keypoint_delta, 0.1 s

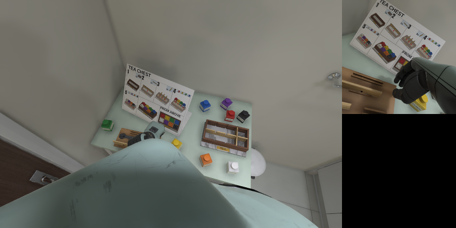R -96 803 380, -7 99 9, 45 -5 89, 15, tips 19 39 148, 31 73 150, 8 73 149, -13 48 80. Base. Head 62 57. Camera 893, 0 84 55, 100 0 0

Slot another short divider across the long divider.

R457508501495499499485498503t500500500m500500500r500500500 B500500500 E500500
